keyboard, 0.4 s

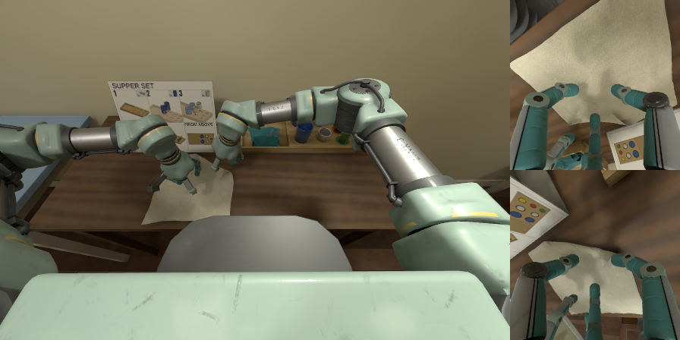R -119 507 389, -29 94 17, 48 29 -82, 56, tips 0 -36 146, 31 18 147, -31 18 146. L -225 514 303, 2 100 7, -100 2 -2, 56, tips 0 36 146, 31 -18 146, -31 -18 147. Base. Head 0 55. Camera 595, 0 83 56, 100 0 0

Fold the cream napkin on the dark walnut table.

R> a62 f12 s17 k1 q1 j2 x1 L> a53 f14 s45 k3
